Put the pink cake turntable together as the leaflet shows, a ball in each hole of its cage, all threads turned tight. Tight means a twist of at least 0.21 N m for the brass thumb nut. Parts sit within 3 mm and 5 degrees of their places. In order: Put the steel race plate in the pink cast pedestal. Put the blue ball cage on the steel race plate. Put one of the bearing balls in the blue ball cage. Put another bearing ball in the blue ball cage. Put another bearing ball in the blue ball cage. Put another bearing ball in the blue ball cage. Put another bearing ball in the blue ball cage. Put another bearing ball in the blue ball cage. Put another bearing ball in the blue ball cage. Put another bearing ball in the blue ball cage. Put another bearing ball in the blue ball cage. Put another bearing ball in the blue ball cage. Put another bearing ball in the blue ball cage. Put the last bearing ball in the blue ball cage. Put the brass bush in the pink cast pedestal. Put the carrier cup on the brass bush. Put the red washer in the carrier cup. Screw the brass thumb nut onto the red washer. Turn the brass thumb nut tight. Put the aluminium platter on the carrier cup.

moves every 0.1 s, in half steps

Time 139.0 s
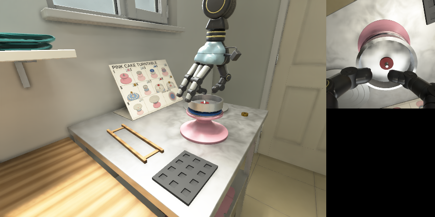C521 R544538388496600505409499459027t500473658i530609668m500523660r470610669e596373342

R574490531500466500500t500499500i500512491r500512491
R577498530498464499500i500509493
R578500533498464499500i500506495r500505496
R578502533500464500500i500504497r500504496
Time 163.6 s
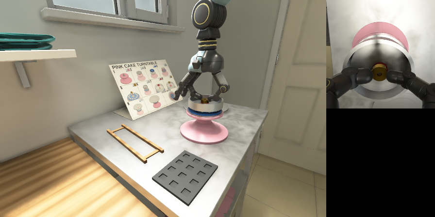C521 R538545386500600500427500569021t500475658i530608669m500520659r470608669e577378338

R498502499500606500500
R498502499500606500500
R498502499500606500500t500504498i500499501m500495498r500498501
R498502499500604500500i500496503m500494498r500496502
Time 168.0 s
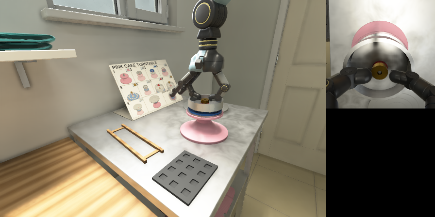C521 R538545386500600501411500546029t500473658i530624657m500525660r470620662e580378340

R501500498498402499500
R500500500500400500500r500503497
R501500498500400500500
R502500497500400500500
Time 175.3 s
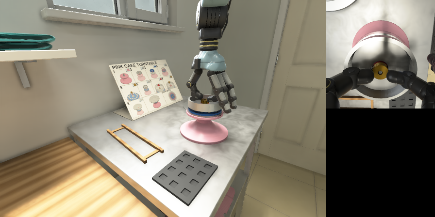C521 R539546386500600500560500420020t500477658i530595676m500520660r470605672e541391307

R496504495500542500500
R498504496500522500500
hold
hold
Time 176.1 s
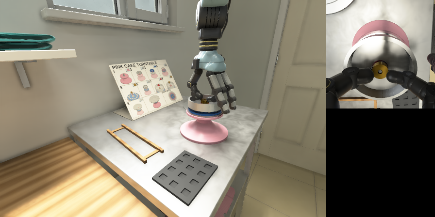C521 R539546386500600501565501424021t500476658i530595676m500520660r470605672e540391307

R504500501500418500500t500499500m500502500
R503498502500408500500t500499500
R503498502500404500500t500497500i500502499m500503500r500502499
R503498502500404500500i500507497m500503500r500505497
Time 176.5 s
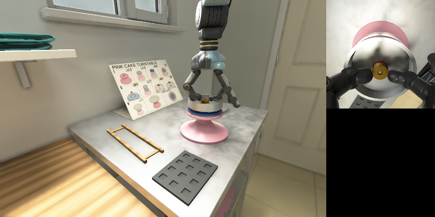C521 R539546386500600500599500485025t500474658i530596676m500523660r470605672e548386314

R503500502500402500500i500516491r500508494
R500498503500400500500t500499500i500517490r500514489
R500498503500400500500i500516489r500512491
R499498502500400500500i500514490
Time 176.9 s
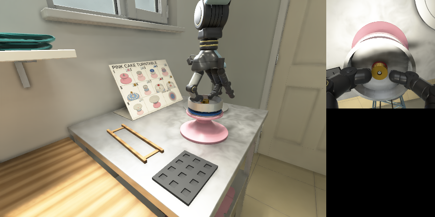C521 R539545387500600500582500558028t500473658i530615665m500525660r470615666e557382321

R499500502500400500500i500510492
R500500500500400500500i500507494r500505496
R500500500499400502500i500504497r500505496
R500498500499400502500r500505496
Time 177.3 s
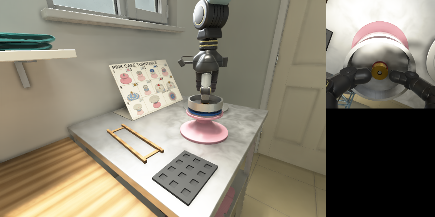C521 R539545387500600500517500598029t500472658i530625657m500525660r470621661e566379328

R500500500500400500500r500505496
R498500499500402500500
R498498499500402500500
R500498500500400500500
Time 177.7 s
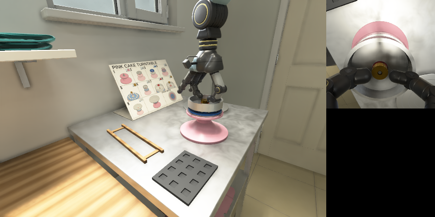C521 R538545387500600500444500583029t500472658i530625657m500525660r470623659e574378335

R500500500500400500500r500502498
R500500500500400500500
R501500498500400500500
R501500498498400499500
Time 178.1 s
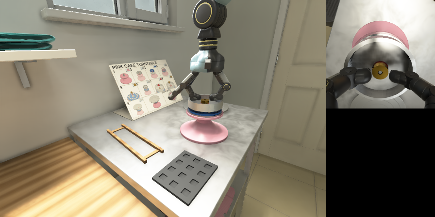C521 R538545386500600500404500529029t500472658i530625657m500525660r470623659e582378341

R501500498498402499500r500503497
R501500498500402500500
R504500498500400500500
R503500500500400500500
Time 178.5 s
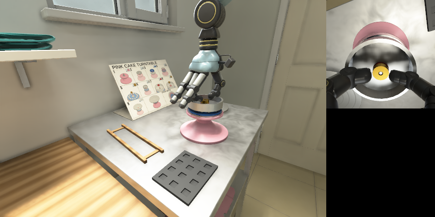C521 R539545386501600500416501445029t500472658i530625657m500525660r470622659e590379348

R503500500500400500500
R501500498498400499500
R503500500498400499500
R502500501499400502500
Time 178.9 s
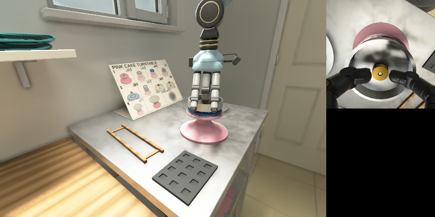C521 R539545386501600500479500402029t500472658i530625657m500525660r470622659e599382355

R503502500499402502500
R502502501500402500500
R502502501500402500500
R502502501500404500500
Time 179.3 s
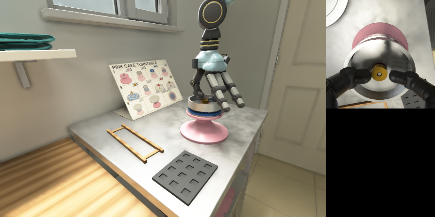C521 R539545386500600500552500415029t500472658i530625657m500525660r470622659e609386363

R503502502500412500500
R500502503500420500500
R500500500500434500500
R500500500500450500500
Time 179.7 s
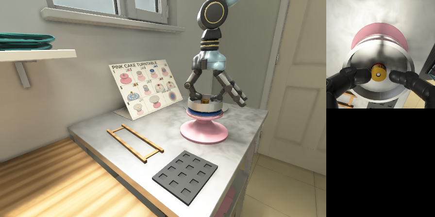C521 R539545386500600500590500456029t500472658i530625657m500525660r470622659e616391369

R500500500500472500500
hold
R500500500500500500500
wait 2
R498500499
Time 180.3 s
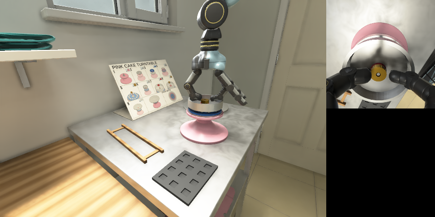C521 R539546386500600500593500464029t500472658i530625657m500525660r470622659e618393370

R495500496
R495500496
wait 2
Rt500501500r500502498
Rt500505500m500496500
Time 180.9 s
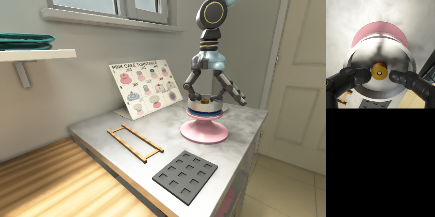C521 R539546386500600500593500464029t500472658i530625657m500525660r470622659e617393370

hold
Rt500505500m500495500r500503497
Rt500499500m500495500
hold
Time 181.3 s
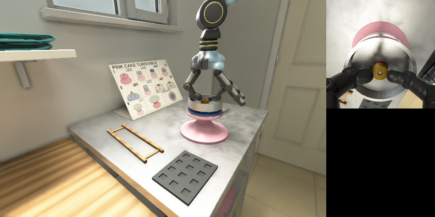C521 R538545386500600500593500464022t500475658i530625657m500520660r470621660e617392370

Rt500502498m500496498r500503497
Rt500508496i500496503m500490494r500499500
Rt500512494i500492507m500484491r500496503
R500500500500508500500t500512494i500492506m500483490r500494505
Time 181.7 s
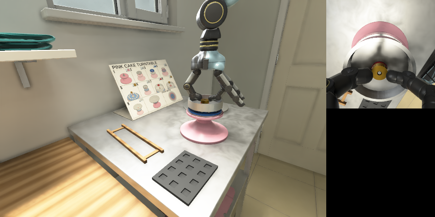C521 R539546386500600500593500464021t500475658i530622659m500519660r470618663e617392370

R500500500500518500500t500513494i500492506m500481490r500495504
R500500500500538500500i500492506r500496503
R498500499500558500500i500492505
R498502499500576500500i500492505r500497502
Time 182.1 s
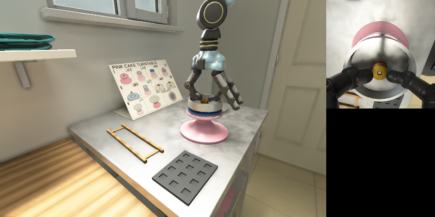C521 R538546386500600500579500439021t500475658i530611668m500520660r470610669e614390367

R500502497500588500500i500492505
R500500497500594500500i500492505
R498502499500596500500i500492504r500499500
R498502499500598500500
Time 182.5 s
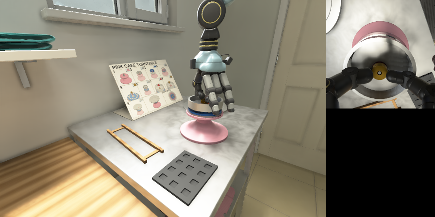C521 R538546386500600500521500402021t500475658i530601674m500520660r470608670e605385360

R498500499500600500500r500497502
R498500499500600500500i500496501r500494503
R497500498500600500500
R497500498499600502500r500497501
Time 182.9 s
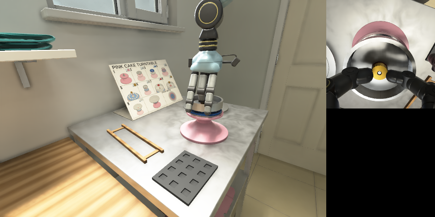C521 R538546386500600500447500415021t500475658i530595676m500519660r470602673e596381353

R497500498499600502500t500513493r500496502
R497500498500600500500r500495502
R497502498500602500500
R497500498500602500500r500496502
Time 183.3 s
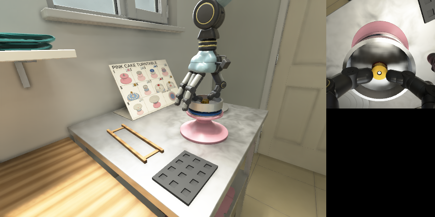C521 R538546386500600500403500478021t500475658i530594676m500519660r470597675e587379346

R497500498500600500500
R497500498500600500500
R497500498500600500500
R497500498500600500500
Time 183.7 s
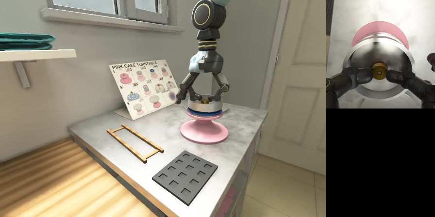C521 R538546387500600499415501552021t500475658i530594676m500519660r470595676e579379340

R498500496502600501500
R498500496502600501500
R495500496500600500500
R495500496500600500500
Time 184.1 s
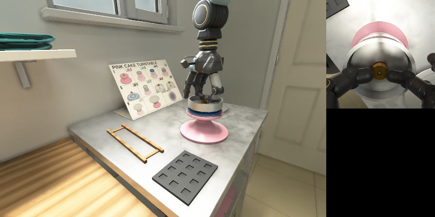C521 R538546387500600500476500597021t500475658i530594676m500519660r470595677e571379334

R495500496500600500500
R495500496500594500500
R495500496500584500500
R495500496500570500500
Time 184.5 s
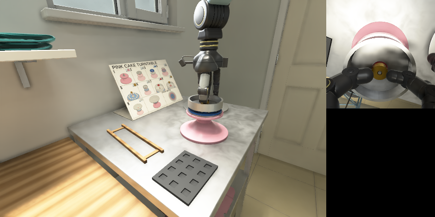C521 R539546387500600500539500592021t500475659i530594676m500520660r470595677e564380327

R495502496500554500500
R495502496498542499500
R495500496498536499500
R495500496500534500500
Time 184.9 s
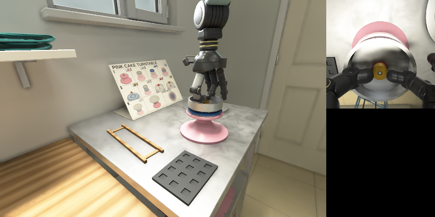C521 R539546387500600500574500567021t500476659i530594676m500520661r470595677e560381324

R495502496500534500500e479508484
R498502496500530500500
R498502496500520500500t500512494m500479488
R499502494498514499500
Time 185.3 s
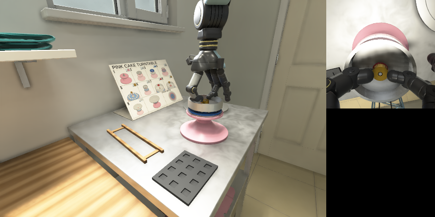C521 R538546387500600501587500550021t500476658i530594676m500521661r470595677e557382321

R499502494497512500500
R499502494499512502500
R499502494500512500500
R498502493500512500500
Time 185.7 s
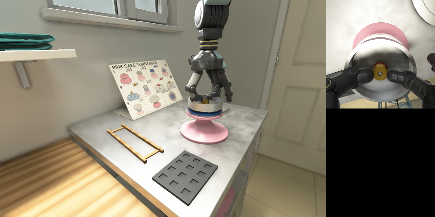C521 R539546387500600500591500542021t500476659i530594676m500521661r470595677e556382320

R499504494500512500500
R499504494498512499500
R499504494498510499500
R499504494500510500500
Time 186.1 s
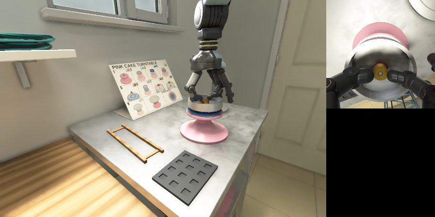C521 R539546387500600500594500534021t500477659i530594676m500521661r470595677e555383319

R499504494500512500500
R498502496498516499500
R498502496498526499500
R498502496499532502500
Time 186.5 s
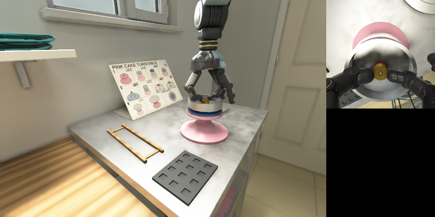C521 R539546387500600500598500520020t500477658i530594676m500521661r470595677e553383318

R499502494499534502500
R498502496500534500500
R496502495498536499500
R498502493498530499500
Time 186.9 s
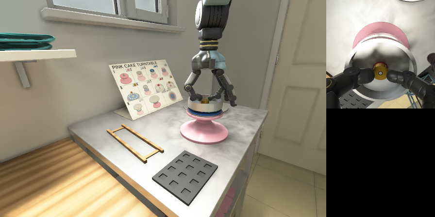C521 R539546387500600500600500493019t500478659i530594676m500520661r470595677e550385316

R500500500500486500500
hold
hold
hold
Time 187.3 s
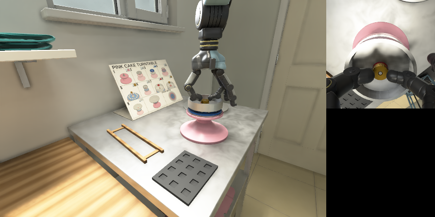C521 R539546387500600500600500499019t500477659i530594676m500520661r470595677e551384316

hold
R498500499500506500500
R500500497500512500500
R500500497500508500500
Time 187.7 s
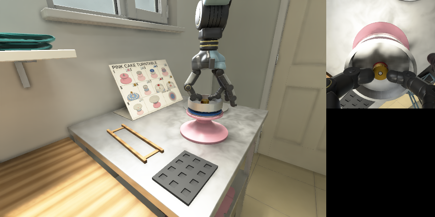C521 R539546387500600501600500494019t500477659i530594676m500520661r470595677e551385316

hold
hold
Rt500505497m500489494
Rt500501500m500499500
R498500499500502500500t500499500m500501500
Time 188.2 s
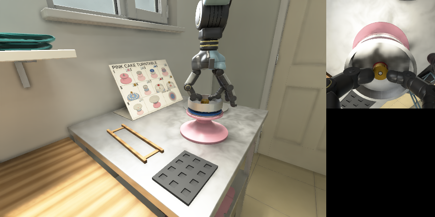C521 R539545387500600501600500493019t500477659i530594676m500520661r470595677e550385316

R498496499
R500478497t500498500m500501500
R502460504t500498500i500502499m500501500r500502499
R503452522498504499500t500495500i500511495m500505500r500511494
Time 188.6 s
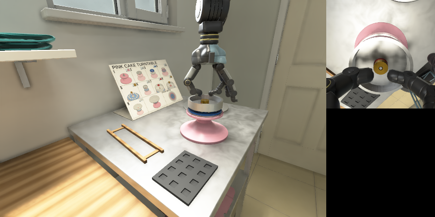C521 R539541387499600501600501492022t500476659i530595676m500522661r470595676e552382313

R501460548500510497500i500520489m500504499r500517491
R503490577499516494500r500519489
R505518594499520494500t500499499i500515490r500515490
R505534604498522496500i500511491
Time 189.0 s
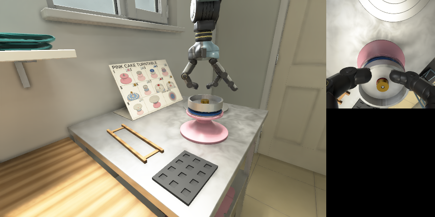C521 R540539404503600500598497479029t500473658i530617663m500525660r470617664e548388318

R506534602498522496500i500509493r500505496
R506534602501522496500i500506495r500505496
R505534601501522496500r500505495
R505536601500522497500
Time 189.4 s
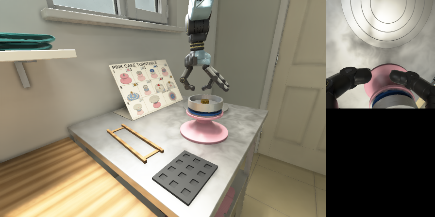C521 R541546427507600497592492462029t500473657i530624657m500525660r470621661e542405334

R506536602500522497500r500505496
R505534601500522497500r500505496
R503534600500522497500
R506534599500522497500
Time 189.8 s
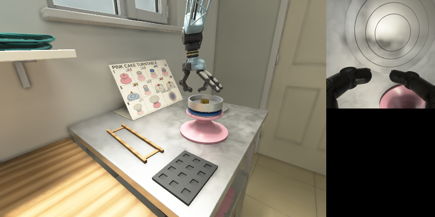C521 R542554448510599494584488447029t500473657i530624657m500525660r470624658e542424350

R507532595500520497500
R506528579498516499500
R503522562500514500500
R503516547502510501500
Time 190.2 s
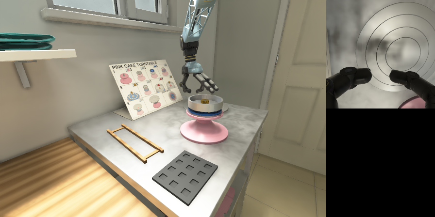C521 R543560465511599491577486438029t500473657i530624657m500525660r470625657e548442365

R502510531502506501500
R501504516
hold
hold
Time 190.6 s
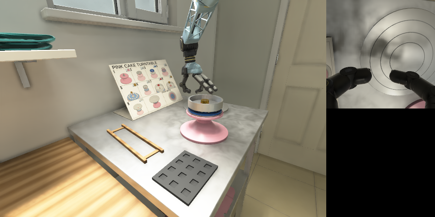C521 R543561468511599491576486436029t500473657i530624657m500525660r470625657e550446368

hold
Rt500499501
Rt500492508i500496504m500508507r500495504
Rt500474519i500485512m500528518r500485512
R500500500t500451520i500474518m500550519r500476517
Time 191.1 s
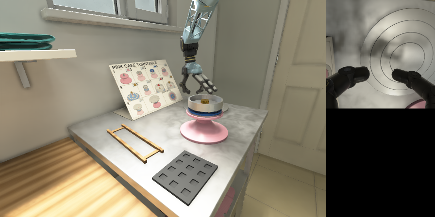C521 R543561468510599491576486436038t500468662i530623659m500530664r470622659e550446368

Rt500447511i500476515m500554510r500474516
Ri500480510m500536500r500480510
Rt500479497m500517497r500488505
Rt500490497
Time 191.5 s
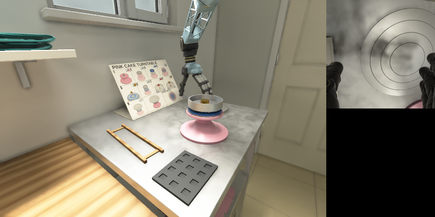C521 R543561468510599491576486436152t500412678i530593677m500588679r470592677e550446368

hold
R500502500t500499499i500497500m500499500r500497500
R501518496t500504499i500494500m500495500r500494500
R502534494t500508500i500492500m500491500r500492500
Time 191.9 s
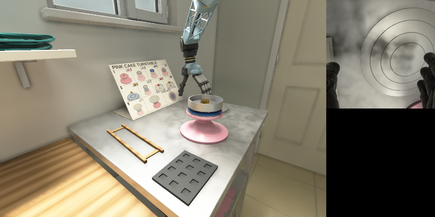C521 R543562467510599491576486436152t500410676i530588678m500588678r470588678e550446368

R501540496t500510500i500491500m500490500r500491500
R501538498t500510500i500490500m500490500r500490500
R501530498t500509500i500489500m500490500r500490500e493524500
R500520500t500507500i500496500m500497500r500496500e493522502
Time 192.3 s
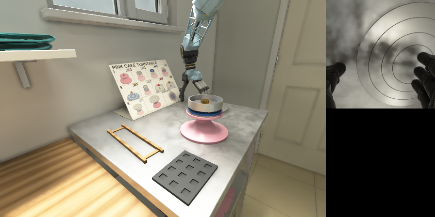C521 R544570467510599491576486436132t500421677i530577678m500576679r470577678e549451369

R500510500t500505500i500496500m500497500r500496500e497510500
Rt500497500i500499500m500499500r500499500e500502503
Rt500503501i500494500m500494500r500494500
Rt500499499i500498500m500499500r500498500
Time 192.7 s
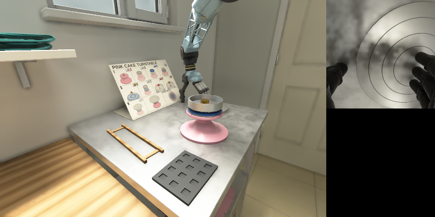C521 R544572467510599491576486436125t500424677i530572678m500572679r470572678e549453369

Rt500504499m500499500
R501500498t500506500i500498500m500498500r500498500
R509498492t500500499i500501500m500500499r500501500
R515498484t500501500i500499500m500500499r500499500
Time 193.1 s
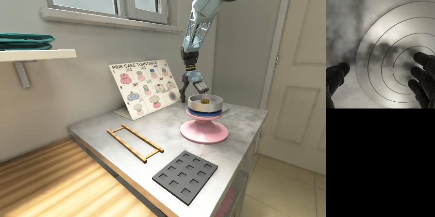C521 R544572467510599491576486436118t500428677i530569678m500569678r470569678e548452368

R525498476t500499500i500501500m500502500r500501500
R533498472i500501500m500501500
R540498467t500502500
R542500464
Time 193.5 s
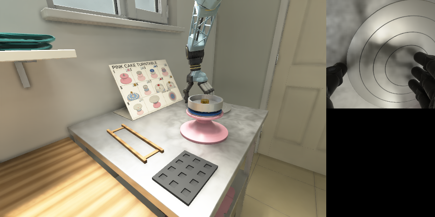C521 R551571460510599492576487436123t500424676i530570678m500571678r470570678e547445365

R542500467t500505500
R542500467t500506500
R541500466
R541500466t500506501
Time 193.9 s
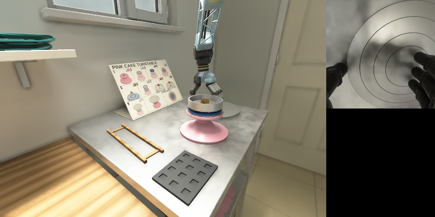C521 R560571453510599492576487436122t500425675i530570678m500570678r470570678e547437363

R541500466t500506501
R540500467t500506501
R532498474t500505501
R527500478
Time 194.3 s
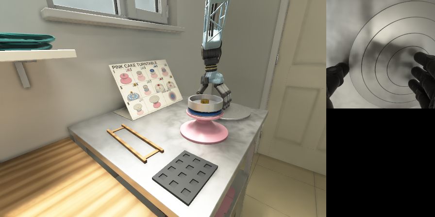C521 R568571446510599492576487436119t500428676i530570678m500570678r470570678e548431361

R520500483
R515500486498502499500
R509500492
Rt500502501
